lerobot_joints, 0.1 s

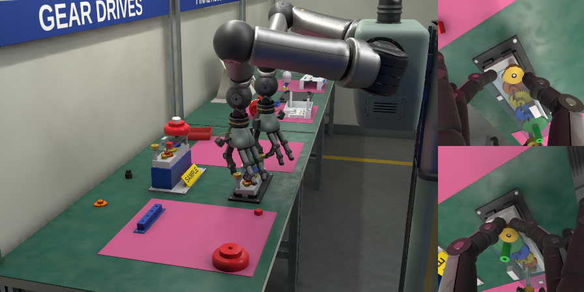R joints 107 22 -117 122 -66 3 31, 403 -90 83, 0 -2 -100, -92 40 0, 4, tips 0 -16 145, 23 87 141, 0 6 144, -23 79 145. L joints 105 24 -115 114 -67 4 -34, 449 90 83, 0 0 -100, 84 -54 0, 32, tips 0 24 144, 23 -87 141, 0 -26 147, -23 -82 144. Torso joints 719. Base. Camera 114 1469 642, 26 -91 -32, -96 -27 -1
{"right_j1.pos": 106.6, "right_j2.pos": 21.7, "right_j3.pos": -116.8, "right_j4.pos": 122.4, "right_j5.pos": -65.7, "right_j6.pos": 2.5, "right_j7.pos": 31.1, "right_grip.pos": 3, "right_thumb_x.pos": 0.0, "right_thumb_y.pos": -15.7, "right_thumb_z.pos": 145.1, "right_index_x.pos": 23.0, "right_index_y.pos": 87.4, "right_index_z.pos": 141.0, "right_middle_x.pos": 0.0, "right_middle_y.pos": 5.6, "right_middle_z.pos": 143.9, "right_ring_x.pos": -23.0, "right_ring_y.pos": 78.5, "right_ring_z.pos": 145.2, "left_j1.pos": 104.6, "left_j2.pos": 23.7, "left_j3.pos": -115.5, "left_j4.pos": 114.1, "left_j5.pos": -66.9, "left_j6.pos": 4.4, "left_j7.pos": -34.1, "left_grip.pos": 25, "left_thumb_x.pos": 0.0, "left_thumb_y.pos": 23.9, "left_thumb_z.pos": 144.1, "left_index_x.pos": 23.0, "left_index_y.pos": -87.1, "left_index_z.pos": 141.3, "left_middle_x.pos": 0.0, "left_middle_y.pos": -25.9, "left_middle_z.pos": 146.9, "left_ring_x.pos": -23.0, "left_ring_y.pos": -81.9, "left_ring_z.pos": 143.5, "t1.pos": 719.4, "forward.pos": 0.0, "left.pos": 0.0, "turn_left.pos": 0.0}

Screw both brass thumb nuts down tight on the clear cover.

{"right_j1.pos": 106.4, "right_j2.pos": 21.3, "right_j3.pos": -116.5, "right_j4.pos": 121.9, "right_j5.pos": -65.0, "right_j6.pos": 2.3, "right_j7.pos": 30.5, "right_grip.pos": 0, "right_thumb_x.pos": 0.0, "right_thumb_y.pos": 6.4, "right_thumb_z.pos": 134.2, "right_index_x.pos": 23.0, "right_index_y.pos": 87.3, "right_index_z.pos": 141.1, "right_middle_x.pos": 0.0, "right_middle_y.pos": -19.0, "right_middle_z.pos": 128.8, "right_ring_x.pos": -23.0, "right_ring_y.pos": 79.3, "right_ring_z.pos": 144.8, "left_j1.pos": 102.7, "left_j2.pos": 24.1, "left_j3.pos": -113.1, "left_j4.pos": 113.9, "left_j5.pos": -68.9, "left_j6.pos": 3.5, "left_j7.pos": -8.5, "left_grip.pos": 14, "left_thumb_x.pos": 0.0, "left_thumb_y.pos": 22.8, "left_thumb_z.pos": 143.6, "left_index_x.pos": 23.0, "left_index_y.pos": -87.0, "left_index_z.pos": 141.2, "left_middle_x.pos": 0.0, "left_middle_y.pos": -20.0, "left_middle_z.pos": 145.8, "left_ring_x.pos": -23.0, "left_ring_y.pos": -82.7, "left_ring_z.pos": 143.4, "t1.pos": 719.5, "forward.pos": 0.0, "left.pos": 0.4, "turn_left.pos": 0.1}
